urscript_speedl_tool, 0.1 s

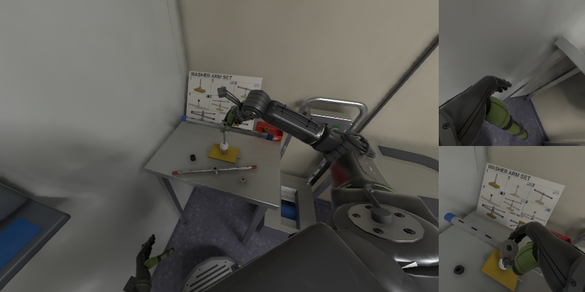R 27 387 500, -43 90 7, 18 1 98, 35, tips 15 22 124, 24 72 126, 5 71 125, -10 43 56, -22 42 50. L -244 729 137, 48 41 78, 88 -23 -42, 96, tips 15 12 123, 21 -106 124, 4 -106 125, -13 -107 122, -28 -104 102. Base. Head -24 45. Camera 1415, 0 71 70, 100 0 0

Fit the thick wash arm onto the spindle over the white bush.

speedl(in_tool([-0.036, 0.000, 0.075, 0.00, 0.00, 0.00]), a=5) # right
rq_move(202) # right
set_thumb([0.000, 0.000, 0.000]) # right
set_index([0.000, 0.000, 0.000]) # right
set_middle([0.000, 0.000, 0.000]) # right
set_ring([0.000, 0.000, 0.000]) # right
set_little([0.000, 0.000, 0.000]) # right
speedl(in_tool([0.000, 0.000, 0.000, 0.00, 0.00, 0.00]), a=5) # left
rq_move(0) # left
set_thumb([0.000, 0.000, 0.000]) # left
set_index([0.000, 0.000, 0.000]) # left
set_middle([0.000, 0.000, 0.000]) # left
set_ring([0.000, 0.000, 0.000]) # left
set_little([0.000, 0.000, 0.000]) # left
set_base([0.000, 0.000, 0.00])
set_head([0.00, 0.00])
